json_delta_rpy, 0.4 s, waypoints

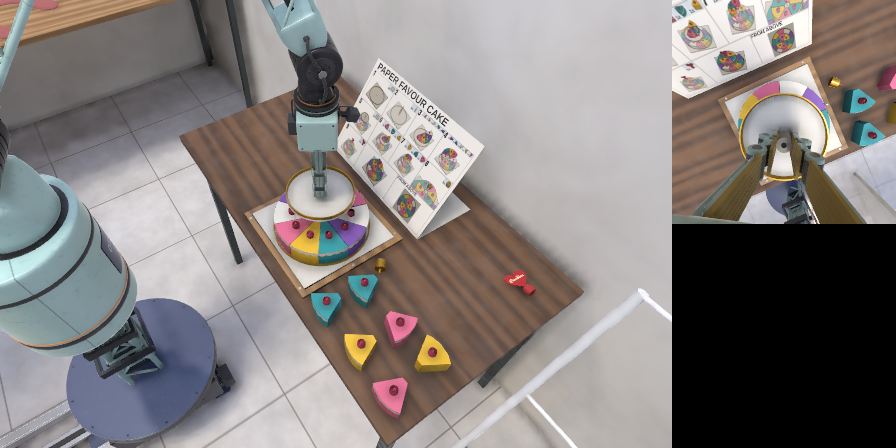R 629 -188 180, 0 0 -100, -54 -84 0, 22. Base. Camera 265 -797 971, 33 49 -80, 83 -56 0

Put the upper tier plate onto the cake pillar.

{"arm": {"position": {"x": 0.2, "y": 0.0, "z": -8.4}, "rotation": {"roll": -0.1, "pitch": 0.3, "yaw": -0.1}, "grip": 0.00}, "base": {"forward": -0.6, "left": 0.0, "turn_left": 0.0}}
